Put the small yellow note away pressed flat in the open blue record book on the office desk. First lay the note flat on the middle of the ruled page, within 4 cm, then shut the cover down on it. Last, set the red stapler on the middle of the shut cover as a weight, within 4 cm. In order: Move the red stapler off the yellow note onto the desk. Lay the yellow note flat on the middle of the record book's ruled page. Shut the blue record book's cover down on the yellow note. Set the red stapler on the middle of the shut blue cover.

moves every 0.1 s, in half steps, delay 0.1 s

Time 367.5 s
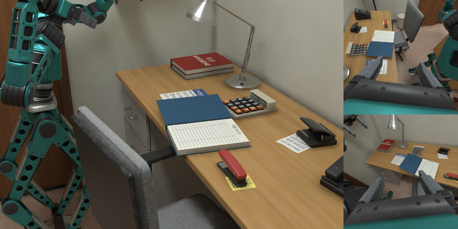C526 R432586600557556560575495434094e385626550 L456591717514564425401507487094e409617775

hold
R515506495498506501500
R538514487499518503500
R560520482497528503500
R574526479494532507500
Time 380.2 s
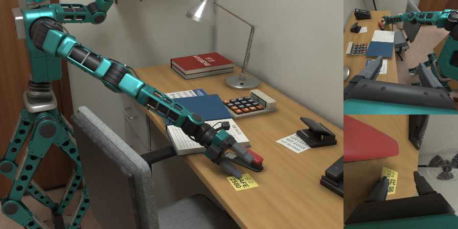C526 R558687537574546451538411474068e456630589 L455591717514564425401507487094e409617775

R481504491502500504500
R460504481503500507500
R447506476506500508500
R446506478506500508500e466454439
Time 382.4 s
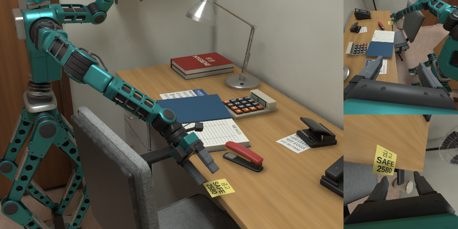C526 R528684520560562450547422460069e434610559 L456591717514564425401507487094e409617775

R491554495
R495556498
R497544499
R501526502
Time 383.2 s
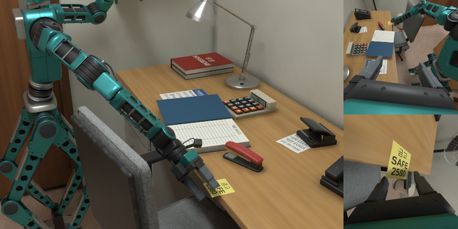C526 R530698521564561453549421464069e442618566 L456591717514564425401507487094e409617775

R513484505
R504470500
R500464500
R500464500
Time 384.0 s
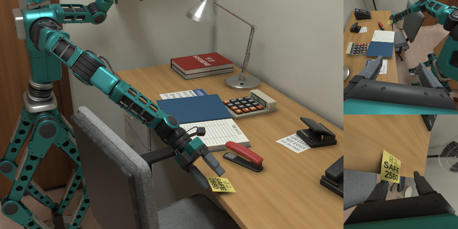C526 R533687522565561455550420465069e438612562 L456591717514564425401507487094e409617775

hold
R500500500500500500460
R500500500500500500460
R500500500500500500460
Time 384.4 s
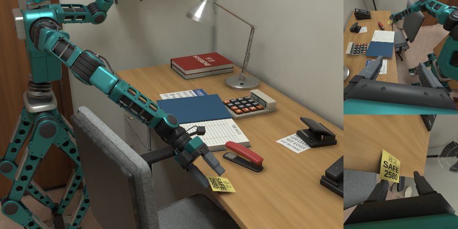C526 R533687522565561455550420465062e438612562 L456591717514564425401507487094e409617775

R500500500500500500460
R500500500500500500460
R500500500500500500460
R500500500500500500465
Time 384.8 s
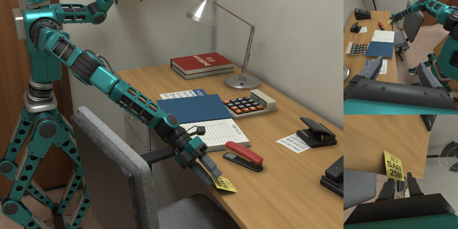C526 R533687522565561455550420465026e438612562 L456591717514564425401507487094e409617775

hold
hold
hold
hold
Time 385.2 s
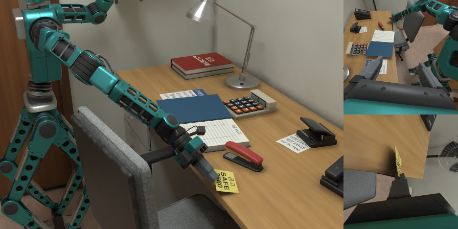C526 R533687522565561455550421465002e438612562 L456591717514564425401507487094e409617775

hold
R502490499
R502476499
R500466500
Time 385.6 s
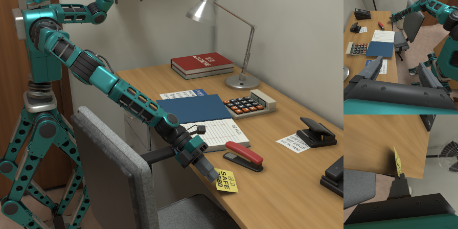C526 R533685522565561455550421465002e437611561 L456591717514564425401507487094e409617775

R498460501
R500464500
R500476500
R500486500
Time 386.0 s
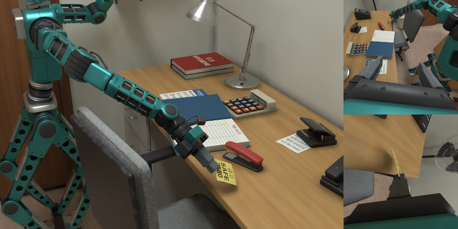C526 R533677522565561455550421465002e434608559 L456591717514564425401507487094e409617775

hold
hold
hold
hold
R493484523500496500500
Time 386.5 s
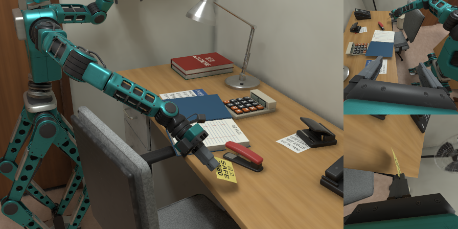C526 R533677522565561455550420465002e433608558 L456591717514564425401507487094e409617775

R487466550501494502500
R484460571501492502500
R484468586502492504500
R487476592502492504500
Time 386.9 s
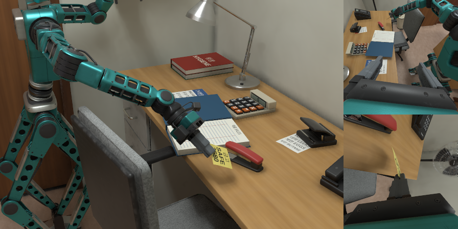C526 R530669537567562459553422468002e425606554 L456591717514564425401507487094e409617775

R488482594502492504500
R490488595503492501500
R491494596503492501500
R494500597502492504500
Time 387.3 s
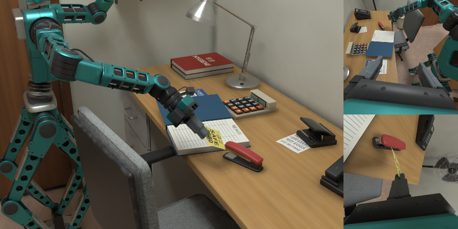C526 R527666558568563464556423470002e425606554 L456591717514564425401507487094e409617774

R496504597502494504500
R496510598502492504500
R497518596502492504500e541494523 Le500502500
R498526593502492504500
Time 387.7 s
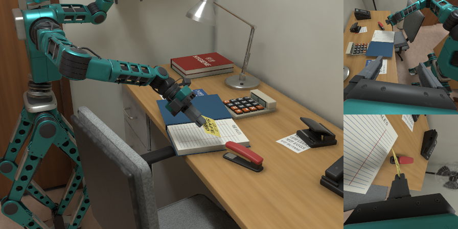C526 R526668580568566469560425472002e433606558 L456591717514564425401507487094e409617774

R503530589501490502500
R505544573502490504500
R509546553502492504500
R508538532502494504500
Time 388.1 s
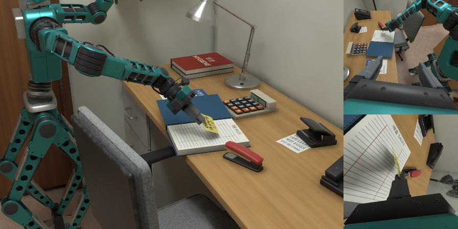C526 R528677596569567474563426476002e442607565 L456591717514564425401507487094e409617774

R504524514501494502534
R502512504
hold
hold
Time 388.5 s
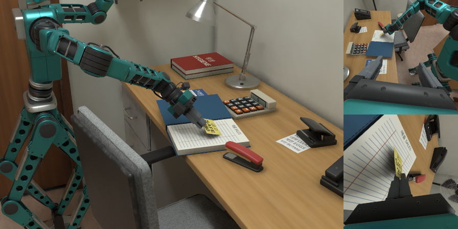C526 R528680598569568476564427477014e444608567 L456591717514564425401507487094e409617774

R500500500
hold
hold
hold
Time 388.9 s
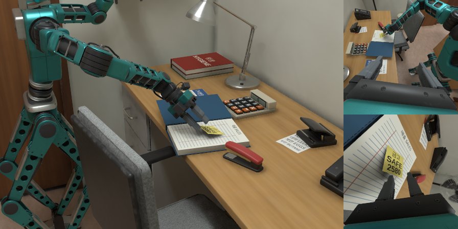C526 R528680598569568476564427477036e444608567 L456591717514564425401507487094e409617774

hold
hold
R481504506502500504500
R460510514502500510500
R451512518503500512500
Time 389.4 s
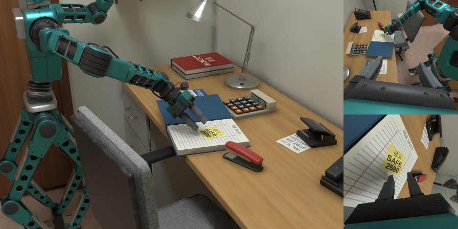C526 R524681600567571476567429476036e443607566 L456591717514564425401507487094e409617774

R452508520504502509525
R466486527505514506500
R482464539506526504500
R487460563506532504500e545488541
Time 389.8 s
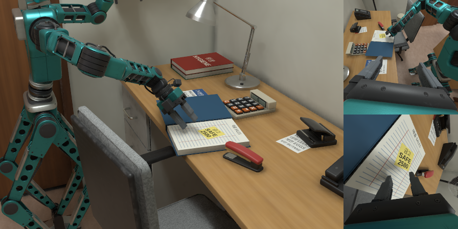C526 R516678606560575473567434467055e444607567 L456591717514564425401507487094e409617774

R485466582506532504500e558486559
R482472592506530504500e562488573
R482480596505528502500
R483486598504524500500
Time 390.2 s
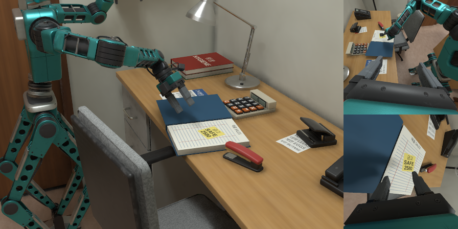C526 R513672626551578464559437449061e457605582 L456591717514564425401507487094e409617774

R482492600504522498500
R483496598503522497500
R483502598500520496500
R483508598499518492500
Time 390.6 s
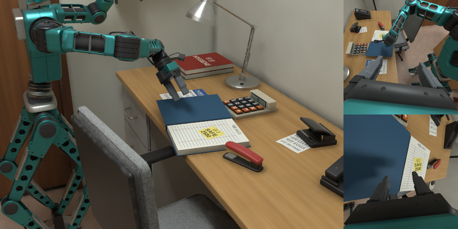C526 R509671648546577457548437439061e466607603 L456591717514564425401507487094e409617774

R485514597497518488500
R486520594493520485500
R485530588492522482500
R488542571490522478500
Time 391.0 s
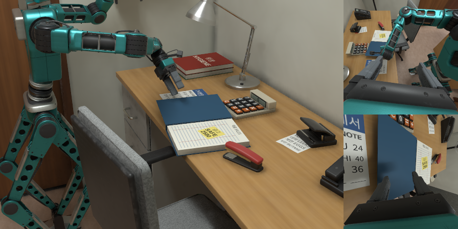C526 R506676669547570446530430435061e468614630 L456591717514564425401507487094e409617774

R492550550491522480500
R496542524493518485500
R499528503496512491500
R503514497
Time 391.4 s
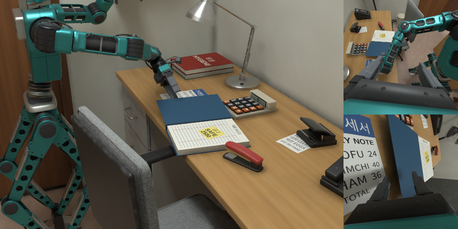C526 R504685675545561435512423437061e463623645 L456591717514564425401507487094e409617774

R502506499502500499500
hold
hold
R506500480
